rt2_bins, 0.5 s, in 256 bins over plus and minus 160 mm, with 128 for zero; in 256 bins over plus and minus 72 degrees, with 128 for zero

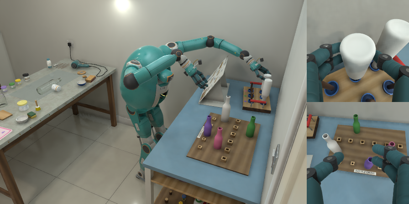R 540 -178 341, 69 26 -67, 35 -94 0, 48, tips 0 -33 146, 12 32 147, -12 32 147. L 749 415 200, 84 -16 -52, -19 -98 0, 45, tips 0 31 145, 12 -31 146, -12 -31 146. Base. Camera 1109 -1456 1037, -51 69 -51, 81 59 -1

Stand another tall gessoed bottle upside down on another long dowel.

0 165 205 95 120 149 127 159 128 128 128 128 128 128 128 128 128 128 128 128 128 128 128 137 128 145 131 128 113 130 128 114 130 128 128 128
